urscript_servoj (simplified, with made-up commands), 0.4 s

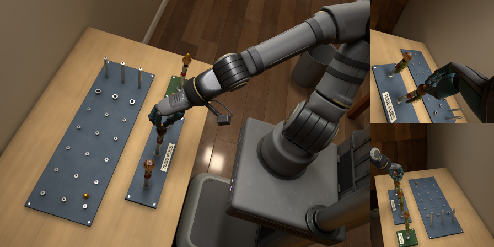R joints 110 35 126 141 -52 24 27, 397 81 163, 10 1 -99, 90 42 9, 1, tips 11 34 103, 21 47 106, 6 49 106. Torso joints 508. Base. Camera 345 479 802, 0 -55 -84, -95 -25 16
servoj([1.9185, 0.6057, 2.1946, 2.4640, -0.9131, 0.4237, 0.4625])
rq_move(251)
set_thumb([0.011, 0.034, 0.103])
set_index([0.021, 0.047, 0.106])
set_middle([0.006, 0.049, 0.106])
set_torso([0.508])
set_base([0.000, 0.000, 0.0000])

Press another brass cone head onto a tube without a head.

servoj([1.9169, 0.6168, 2.2055, 2.4583, -0.9058, 0.4458, 0.4595])
rq_move(230)
set_thumb([0.011, 0.030, 0.103])
set_index([0.020, 0.050, 0.106])
set_middle([0.006, 0.053, 0.106])
set_base([0.000, 0.000, -0.0006])
